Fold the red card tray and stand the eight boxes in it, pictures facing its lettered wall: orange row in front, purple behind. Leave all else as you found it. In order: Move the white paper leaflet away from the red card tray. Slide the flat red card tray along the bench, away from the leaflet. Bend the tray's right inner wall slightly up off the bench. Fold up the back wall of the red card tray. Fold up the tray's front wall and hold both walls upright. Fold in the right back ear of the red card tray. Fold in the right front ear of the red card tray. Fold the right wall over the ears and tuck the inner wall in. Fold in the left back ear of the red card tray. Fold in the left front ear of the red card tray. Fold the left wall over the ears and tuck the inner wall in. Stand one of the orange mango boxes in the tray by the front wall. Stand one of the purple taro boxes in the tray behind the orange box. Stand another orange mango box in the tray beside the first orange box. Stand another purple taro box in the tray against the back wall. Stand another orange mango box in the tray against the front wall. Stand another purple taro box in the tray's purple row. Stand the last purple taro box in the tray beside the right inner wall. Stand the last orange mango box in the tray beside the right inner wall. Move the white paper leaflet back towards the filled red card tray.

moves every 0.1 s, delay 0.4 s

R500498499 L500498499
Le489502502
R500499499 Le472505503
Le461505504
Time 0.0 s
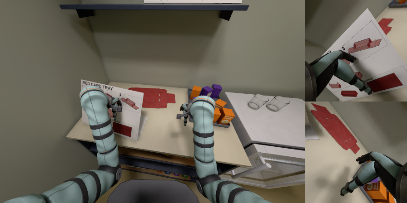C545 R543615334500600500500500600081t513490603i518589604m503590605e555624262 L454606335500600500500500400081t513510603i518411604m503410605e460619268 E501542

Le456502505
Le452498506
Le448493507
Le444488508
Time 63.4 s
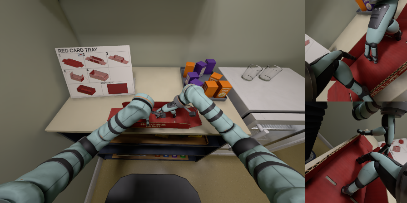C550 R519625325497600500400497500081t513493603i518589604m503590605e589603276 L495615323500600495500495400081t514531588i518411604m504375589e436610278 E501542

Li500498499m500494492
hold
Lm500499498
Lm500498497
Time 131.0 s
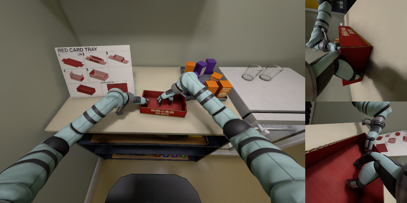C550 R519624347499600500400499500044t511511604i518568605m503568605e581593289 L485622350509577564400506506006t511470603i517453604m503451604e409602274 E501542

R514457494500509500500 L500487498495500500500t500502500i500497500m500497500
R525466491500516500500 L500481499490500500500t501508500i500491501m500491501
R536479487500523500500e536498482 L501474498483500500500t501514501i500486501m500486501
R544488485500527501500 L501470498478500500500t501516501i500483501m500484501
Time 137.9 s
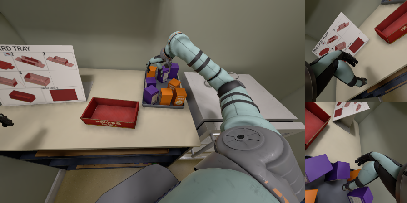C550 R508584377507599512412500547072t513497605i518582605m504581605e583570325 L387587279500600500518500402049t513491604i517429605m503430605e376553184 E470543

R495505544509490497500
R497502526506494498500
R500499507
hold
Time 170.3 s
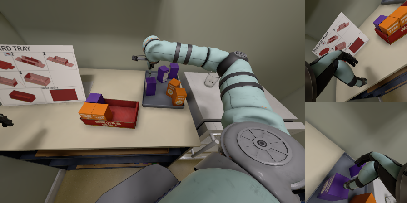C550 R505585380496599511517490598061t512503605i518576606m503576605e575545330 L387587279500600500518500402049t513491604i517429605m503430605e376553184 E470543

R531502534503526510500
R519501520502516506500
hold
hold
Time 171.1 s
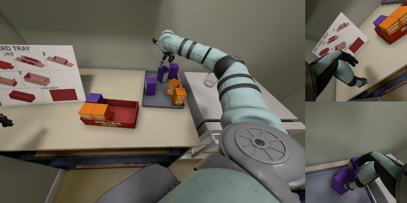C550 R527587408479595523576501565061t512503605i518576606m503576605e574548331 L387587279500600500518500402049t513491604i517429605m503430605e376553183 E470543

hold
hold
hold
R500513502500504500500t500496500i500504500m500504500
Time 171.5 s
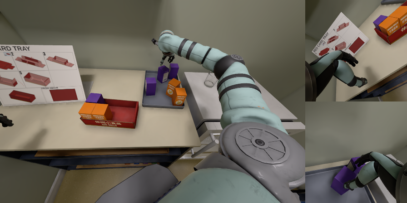C550 R527587408480595524576500565061t512503605i518576606m503576605e574548331 L387587279500600500518500402049t513491604i517429605m503430605e376553184 E470543

R500527504500507500500e485511505
R500530503500505500500e489511503
R500525501
R500514499
R501503498
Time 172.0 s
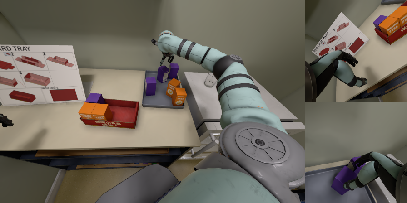C550 R527591409481595524578500562065t512500605i518578606m503578605e571550332 L387587279500600500518500402049t513491604i517429605m503430605e376553184 E470543

hold
hold
hold
hold
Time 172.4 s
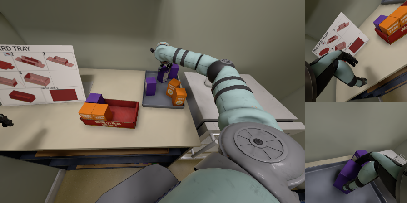C550 R527600409482595525580500560069t512499605i518580606m503580605e570553332 L387587279500600500518500402049t513491604i517429605m503430605e376553183 E470543

Rt500503500i500496500m500495500
hold
Rt500503500i500496500m500495500
Rt500503500i500496500m500495500
Ri500496500m500495500
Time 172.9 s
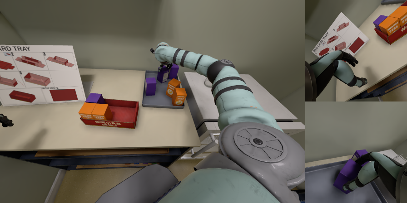C550 R527600409482595525580500560069t512499605i518580606m503580605e570553332 L387587279500600500518500402049t513491604i517429605m503430605e376553184 E470543

Rt500503500i500496500m500495500
Ri500496500m500495500
Rt500503500i500496500m500499500
Rt500498500i500496500
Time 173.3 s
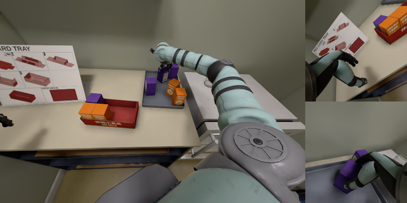C550 R527600409482595525580500560060t513502605i518575606m503574605e570553332 L387587279500600500518500402049t513491604i517429605m503430605e376553184 E470543

Rt500500499i500499500m500499500
Rt500505500i500497500m500497500
Rt501509500i500496499m500496499
R501486499
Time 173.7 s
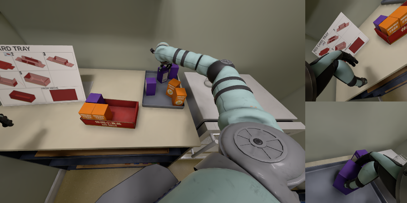C550 R527600409482595525580500560054t513504605i518570606m503571606e570553332 L387587279500600500518500402049t513491604i517429605m503430605e376553184 E470543

R501465499t500509500i500495500m500496499
R500451499
R500447499
R498448496500497500500
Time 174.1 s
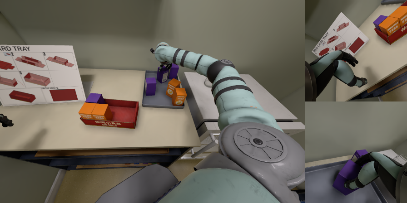C550 R527600409482595525580500560052t513504605i518569605m503569605e570553332 L387587279500600500518500402049t513491604i517429605m503430605e376553184 E470543

R492451490501492500500
R485462482501484500500
R477478474501476499500
R472491469501471499500
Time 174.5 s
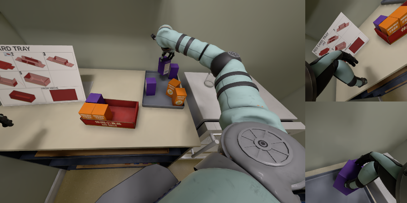C550 R526580409481595525580500560052t513505605i518569606m503569605e570546332 L387587279500600500518500402049t513491604i517429605m503430605e376553184 E470543

R470498468501469500500
R469500468501469500500
R469500468501469500500
R469500468501469500500e508503497
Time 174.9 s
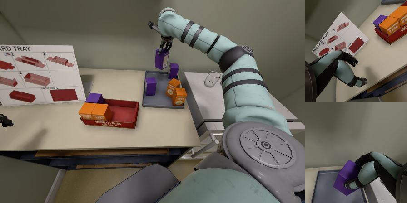C550 R518567400476595520560498580052t512505605i518569606m503569605e574540330 L387587279500600500518500402049t513491604i517429605m503430605e376553184 E470543

R469499467501469501500e505503498
R468499467501468501500e501505500
R469499468501468501500
R469501468500469501500
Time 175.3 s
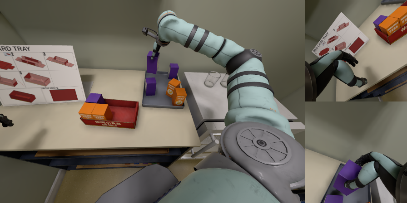C550 R503566384469595508511495599052t512505605i518569606m503569605e581541328 L387587279500600500518500402049t513491604i517429605m503430605e376553184 E470543

R468500468500469501500
R468500468501469501500
R468500468501469502500
R468500468501469502500
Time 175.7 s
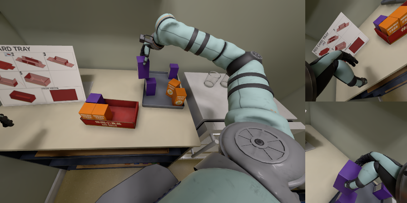C550 R489567370468595495465493593052t512505605i518569606m503569605e581544328 L387587279500600500518500402049t513491604i517429605m503430605e376553184 E470543

R468499468501469502500
R468499467500469502500
R468499468500469501500
R468499468501469501500
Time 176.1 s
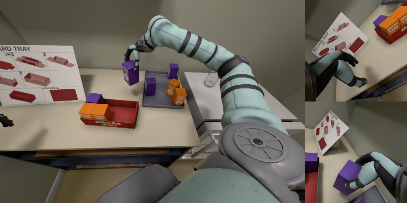C550 R475567356472595483427491567052t512505605i518569606m503569605e574549331 L387587279500600500518500402049t513491604i517429605m503430605e376553184 E470543

R468499468501469502500
R476499475500476502500
R490499488500489501500
R499498496
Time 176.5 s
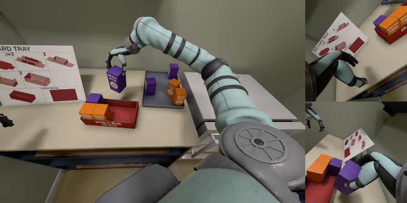C550 R463567343481595474406490532052t512505605i518569606m503569605e564552333 L387587279500600500518500402049t513491604i517429605m503430605e376553184 E470543

hold
hold
hold
hold
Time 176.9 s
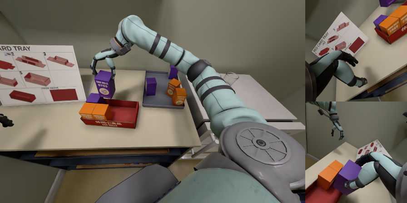C550 R455568335487594470401488504052t512505605i518569606m503569605e551555334 L387587279500600500518500402049t513491604i517429605m503430605e377553184 E470543

R502499500
hold
R503498500
Rt501509500
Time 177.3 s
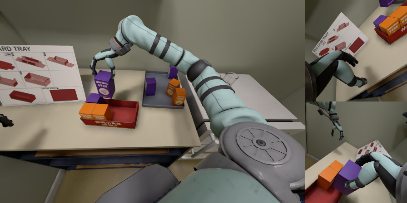C550 R455568335487594470401488504052t512505605i518569606m503569605e551555334 L387587279500600500518500402049t513491604i517429605m503430605e376553184 E470543

hold
R500501499
R500513497
R500526495499500500500
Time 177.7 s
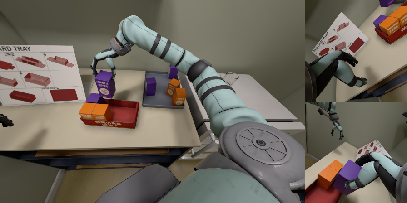C550 R455568335487594470401488505052t512505605i518569606m503569605e551556334 L387587279500600500518500402049t513491604i517429605m503430605e376553184 E470543

R498529492
R497528490
R498528492
R499529497
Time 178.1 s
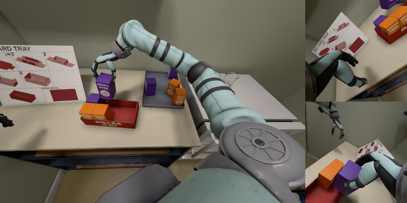C550 R455574334487594469401488505052t513505605i518569606m503569605e552559334 L387587279500600500518500402049t513491604i517429605m503430605e376553184 E470543

R498530500
R497529501
R498523501
R500515500
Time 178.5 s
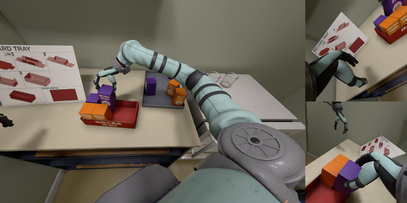C550 R453586331487594469401488505052t513505605i518569606m503569605e552565333 L387587279500600500518500402049t513491604i517429605m503430605e376553184 E470543

R500507499
hold
hold
hold
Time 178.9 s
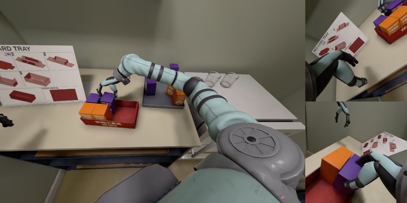C550 R452598332487594469401488505052t513505605i518569606m503569605e551573331 L387587279500600500518500402049t513491604i517429605m503430605e376553184 E470543

hold
hold
R502497499
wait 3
Rt500504500i500497500m500498500
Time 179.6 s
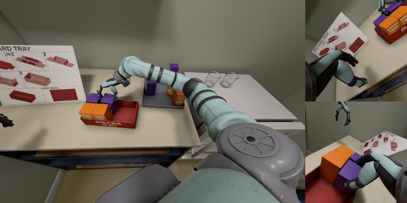C550 R452599332487594469401488505052t513505605i518569606m503569605e551574331 L387587279500600500518500402049t513491604i517429605m503430605e376553184 E470543

R502498499t500501500i500499500m500499500
R503498499t500499500i500501500m500501500
Rt500499500i500502500m500502500
R502493499t500498500i500503500m500503500
R501486499t500497500i500503500m500503500
R500478500i500503500m500503500
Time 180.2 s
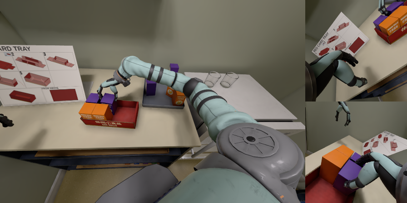C550 R452599332487594469401488505053t513504604i518569606m503569605e551574331 L387587279500600500518500402049t513491604i517429605m503430605e376553184 E470543

R503474501t501500500i500504500m500504500
R518478507498503500500t500501500
R534485514497506499500
R544491518496508499500
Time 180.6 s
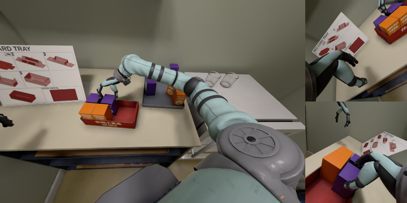C550 R452596332487594469401488505058t513502604i518572606m503572605e552573331 L387587279500600500518500402049t513491604i517429605m503430605e376553184 E470543

R547494520495508499500
R547495520495508499500
R546495519496509499500m501501500
R546496519496509499500
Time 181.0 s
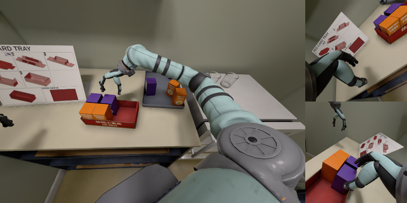C550 R460588335486594467401489510062t513501604i518576606m503576605e559567332 L387587279500600500518500402049t513491604i517429605m503430605e377553184 E470543

R547496520496508499500
R547497520496508499500
R546498519495508499500
R546499519495508500500
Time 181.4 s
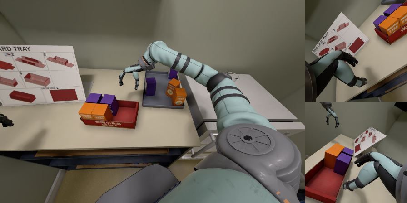C550 R482585345482591463404491525062t513501604i518576606m503576605e580563328 L387587279500600500518500402049t513491604i517429605m503430605e376553184 E470543

R546500519496509500500
R546501519496509499500
R546502519496508500500
R546502519496508500500
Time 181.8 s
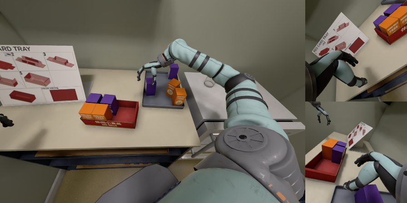C550 R500585354478589460407493536062t513502604i518576606m504577605e591560323 L387587279500600500518500402049t513491604i517429605m503430605e376553184 E470543

R546502519496509500500
R546502519496509500500e508502493
R543502518496508500500e503511497
R526501510e500511499
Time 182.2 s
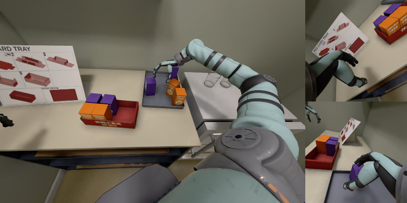C550 R520586363472586458413496549062t513502604i518576606m504577605e600557316 L387587279500600500518500402049t513491604i517429605m503430605e376553184 E470543

R508500502499501499500e499503500
Re498501502
hold
R499501498t500497500i500504500m500503500
